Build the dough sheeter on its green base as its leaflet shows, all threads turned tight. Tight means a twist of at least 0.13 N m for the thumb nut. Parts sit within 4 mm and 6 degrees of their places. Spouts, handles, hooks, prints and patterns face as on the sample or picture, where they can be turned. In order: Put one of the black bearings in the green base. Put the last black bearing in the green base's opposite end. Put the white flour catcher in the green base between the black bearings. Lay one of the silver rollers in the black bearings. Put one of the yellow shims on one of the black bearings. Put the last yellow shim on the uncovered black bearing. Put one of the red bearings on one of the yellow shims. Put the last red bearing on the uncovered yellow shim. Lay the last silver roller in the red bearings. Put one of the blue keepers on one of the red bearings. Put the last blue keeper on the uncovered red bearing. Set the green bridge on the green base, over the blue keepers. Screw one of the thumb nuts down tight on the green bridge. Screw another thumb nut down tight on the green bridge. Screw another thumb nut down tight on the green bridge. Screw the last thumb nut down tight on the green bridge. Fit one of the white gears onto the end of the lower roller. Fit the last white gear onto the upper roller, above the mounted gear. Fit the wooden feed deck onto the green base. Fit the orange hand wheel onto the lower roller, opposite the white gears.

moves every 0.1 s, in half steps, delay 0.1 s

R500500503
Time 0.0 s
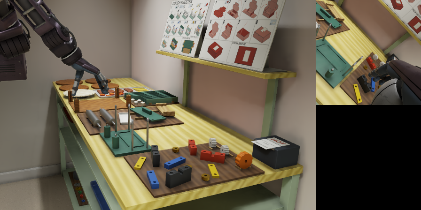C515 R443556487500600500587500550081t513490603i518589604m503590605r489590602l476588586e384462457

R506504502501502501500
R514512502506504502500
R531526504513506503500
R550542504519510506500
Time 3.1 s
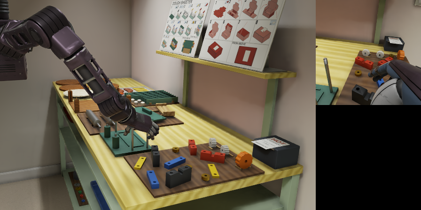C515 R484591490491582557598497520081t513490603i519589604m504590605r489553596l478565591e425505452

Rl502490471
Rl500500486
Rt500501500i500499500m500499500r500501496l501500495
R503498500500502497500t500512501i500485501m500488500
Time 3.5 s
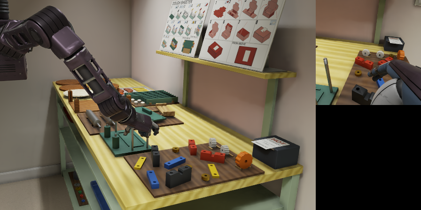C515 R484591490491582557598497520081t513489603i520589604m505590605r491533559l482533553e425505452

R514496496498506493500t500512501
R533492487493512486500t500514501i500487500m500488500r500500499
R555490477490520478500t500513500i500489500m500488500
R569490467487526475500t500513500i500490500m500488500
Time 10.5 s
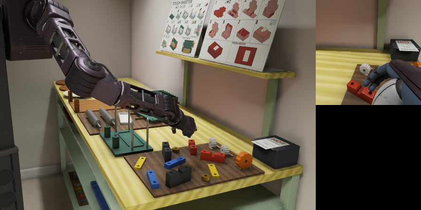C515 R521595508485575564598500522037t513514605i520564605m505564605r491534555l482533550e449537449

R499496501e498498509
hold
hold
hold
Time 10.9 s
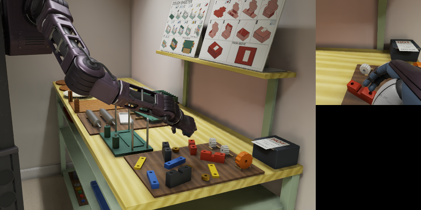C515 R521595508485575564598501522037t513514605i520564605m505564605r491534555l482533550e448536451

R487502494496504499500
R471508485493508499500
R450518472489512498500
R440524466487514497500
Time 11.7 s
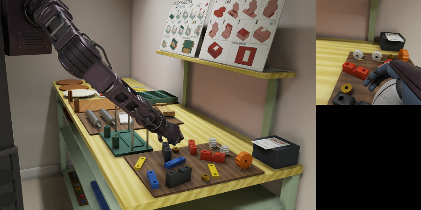C515 R508602500494582557599500511037t513514605i520564605m505564605r491534555l482533550e449523442

hold
hold
hold
hold
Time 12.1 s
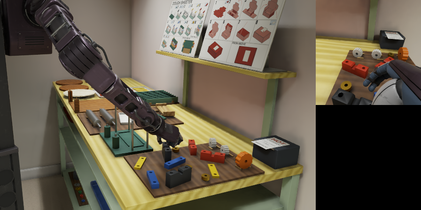C515 R508603500494582557599500511037t513514605i520564605m505564605r491534555l482533550e448523442

R499498507
hold
hold
hold
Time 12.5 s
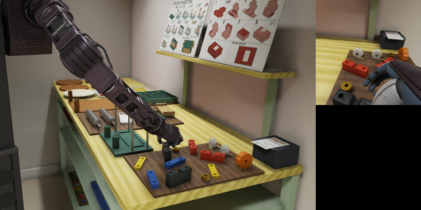C515 R508603500494582557599500511037t513514605i520564605m505564605r491534555l482533550e449523442

R498508506
R498518506499502501500
R498526506e482536511
R498528506e467554513
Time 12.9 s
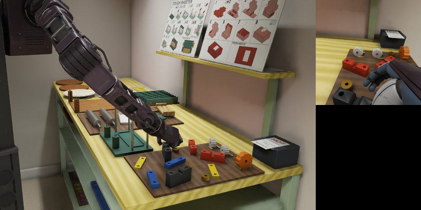C515 R508605500494582557599500510037t513514605i520564605m505564605r491534555l482533550e448525443

R496528504e463558515
R497522503e471546515
R499512504
R499504501
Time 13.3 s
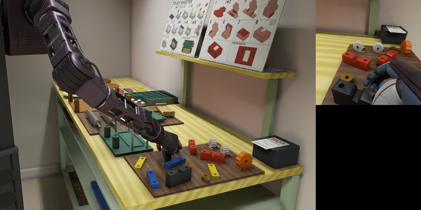C515 R508610501494582557599501510037t513514605i520564605m505564605r491534555l482533550e442535446

hold
hold
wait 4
R499498501
hold
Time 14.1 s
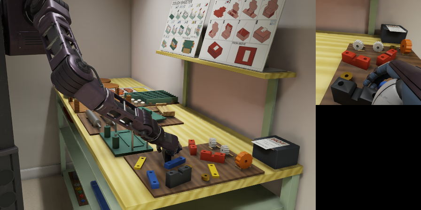C515 R508611500494582557599500510037t513514605i520564605m505564605r491534555l482533550e441536446

hold
hold
Rt500506500i500495500m500495500
hold
Ri500495500m500495500
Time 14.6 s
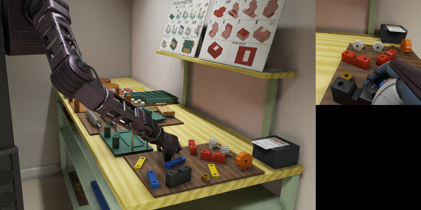C515 R508611500494582557599501510032t513517605i520562606m505561605r491534555l482533550e441536446

Rt500505500i500495500m500495500
Ri500495500m500495500
Rt500504500i500494500m500495500
Rt500502500i500494500m500495500
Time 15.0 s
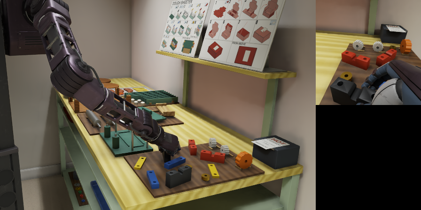C515 R508611500494582557599500510021t513522605i520556606m505556605r491534555l482533550e441536446

Rt500504499i500498499m500499499
Rt501511497i500496498m500497498r500500498l500500499
Rt501517495i499494498m500494497l501500498
R500490503t501517495i499492498m500493497r500500497
R500476503m500492497l501501498
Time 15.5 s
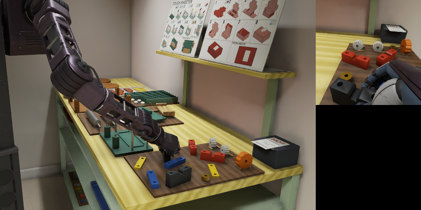C515 R508611500494582557599501510018t513523604i520554605m505555605r492534554l482533549e441536446

R497462513499494499500t502516495i499491497r500500498l501500498
R495450533499480499500m499492497r500500498l500500498
R491448559500464500500r500500498l500500498
R485452583501448501500
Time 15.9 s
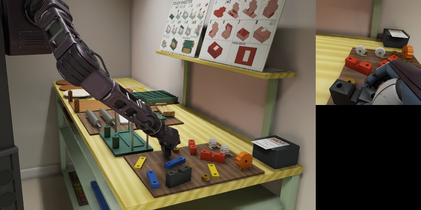C515 R508604503491582556599500516018t512524604i520554605m506554605r492534552l483533546e446528444

R483456597503438500500r500500498l500501498
R484456603501436499500
R484456603500436500500
R481454600500436500500r500501498l500501499
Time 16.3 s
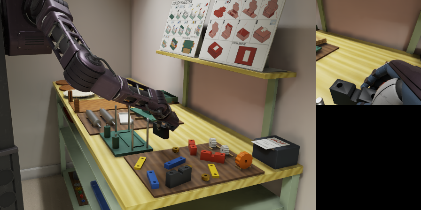C515 R504595521469582548584500555018t512524604i520554605m505554605r492534549l482534544e450534450

R476450596500436500500
R470446594500438500500
R464440586501440501500
R457434576501444501500
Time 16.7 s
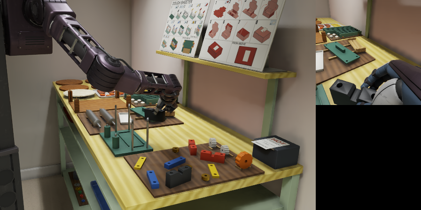C515 R499585541451582529551500586018t512524604i520554605m505554605r492535548l482535543e461536464

R445438571500446500500t503517495r500501499e542488561
R432454571500444500500e544480562
R421476569500442500500e539480564
R416496565500442500500e531488570
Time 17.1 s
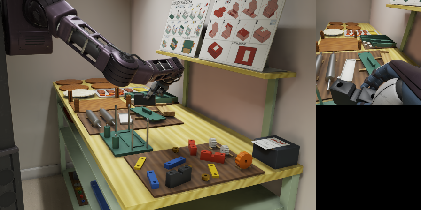C515 R487573555444582507512500599018t513524604i520554605m505554605r492535547l482535543e470534477

R416508559501446501500e525492575
R421514553501450501500e517494574
R436512542500460500500e513496564
R456506528500474500500e507496543
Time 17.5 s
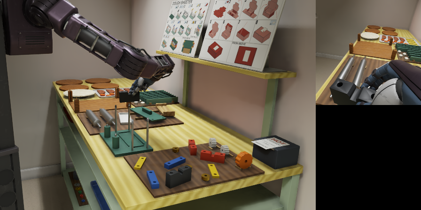C515 R470574567445582484471500596018t513524604i520554605m505554605r492535547l482535543e476532493

R475502516500486500500e503498524
Re502498510
hold
hold
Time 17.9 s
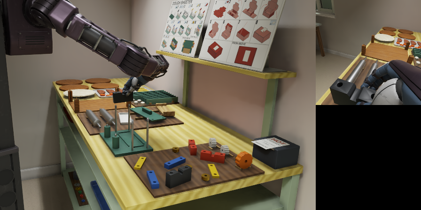C515 R464576571448582477459500591018t513524604i520554605m505554605r492535547l482535543e477532499

hold
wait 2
R496500499
hold
hold
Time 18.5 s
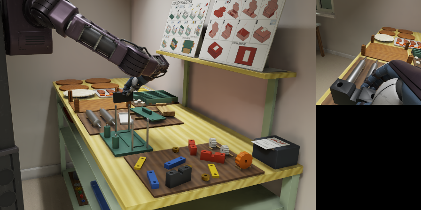C515 R464576571448582477459500591018t513524604i520554605m505554605r492535547l482535543e477532499

hold
R497502500499500501500
R496506499497498503500
R496508499498498506500e502496507
R496508499498498506500e503494508
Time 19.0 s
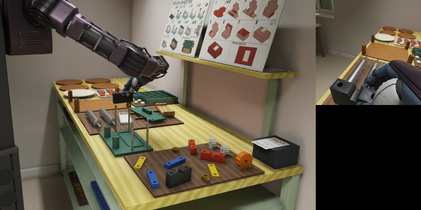C515 R464577571447581476459500591018t513524604i520554605m505554605r492535547l482535543e476532500

R499510499496498504500e503496508
R497510500e502498507
R499510501e502496504
R497508500e503494503
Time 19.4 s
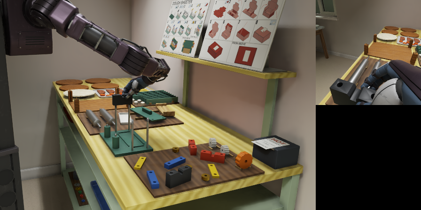C515 R464579570445579474458501591018t513524604i520554605m505554605r492535547l482535543e477531502

R497506500e503494500
hold
R497500500
hold
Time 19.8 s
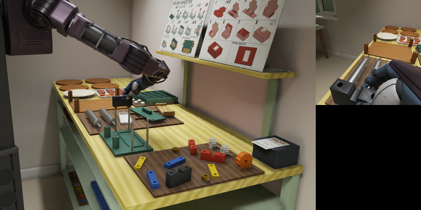C515 R464580570445579474458501591018t513524604i520554605m505554605r492535547l482535543e477530502

hold
R497512500e500498503
R497528500e501500508
R499546501e494510513
R497560500e486524519
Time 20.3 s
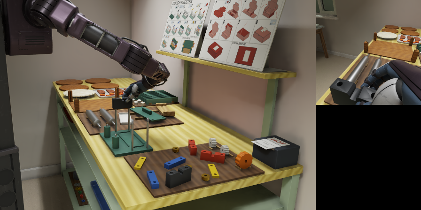C515 R464584571444579474458500591018t515524604i520554605m505554605r492535547l482535543e478530503

R497570500e480530522
R499566501500502500500e479530527
R497564500e478528528
R497562500e477528533
